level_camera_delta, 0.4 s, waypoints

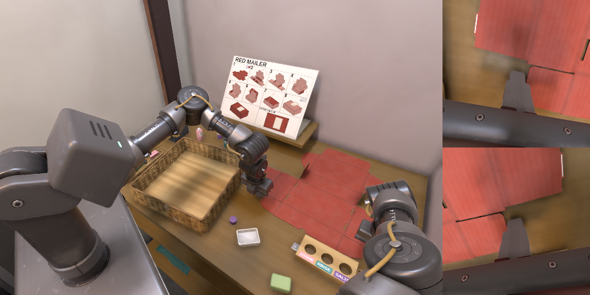R 421 738 376, 4 100 5, 77 0 -63, 0. L 115 736 625, 18 96 21, 77 0 -64, 0. Base. Camera 751, -3 62 78, 100 5 0

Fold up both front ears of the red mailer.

R492502506500500500500 L507502494500500500501 B500500500
